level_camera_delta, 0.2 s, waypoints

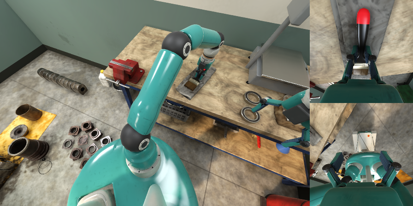R 330 332 117, 0 100 0, 36 0 -93, 96. L 280 565 528, 0 100 0, 76 0 -65, 19. Camera 595, 0 86 50, 100 0 0

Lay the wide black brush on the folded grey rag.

R500500500 L500500500500500500521
